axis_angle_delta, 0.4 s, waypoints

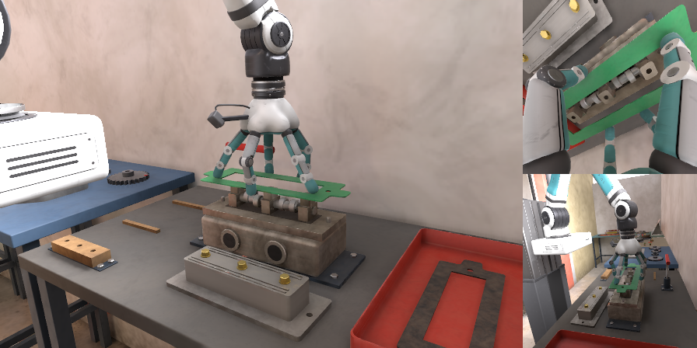R 472 -141 147, 0 1 -100, 100 1 0, 108, tips 0 -64 147, 101 -33 138, 36 49 147, -36 49 147, -103 -33 138. Camera -114 -528 350, 79 55 -27, 56 -83 -4

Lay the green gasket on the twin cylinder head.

position: 0.0 -0.1 -3.9; rotation: -0.90 -0.18 -0.40 0.4; gripper: 9.3; thumb: 0.0 0.3 0.0; index: 0.0 0.0 0.0; middle: -0.2 -0.3 0.0; ring: 0.2 -0.3 0.0; little: -0.4 -0.1 -0.3
